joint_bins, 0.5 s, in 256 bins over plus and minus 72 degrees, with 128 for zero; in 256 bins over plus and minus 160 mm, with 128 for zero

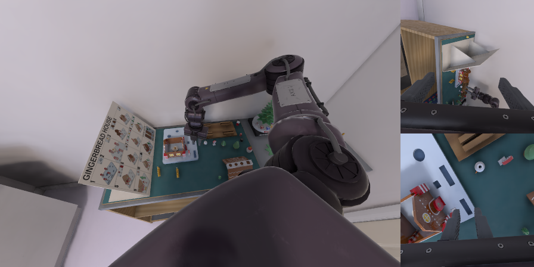R joints 93 56 -116 102 -67 -3 10, 446 -281 112, 0 0 -100, -81 -59 0, 24. L joints 105 146 -86 122 -72 48 138, 262 439 365, 66 -56 -50, 45 -23 86, 110. Torso joints 859. Base. Head -38 52. Camera 112 -45 713, 48 -38 -79, -61 -79 0

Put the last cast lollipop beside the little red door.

122 145 129 122 132 127 166 55 128 128 128 128 128 128 128 255 128 128 128 128 128 128
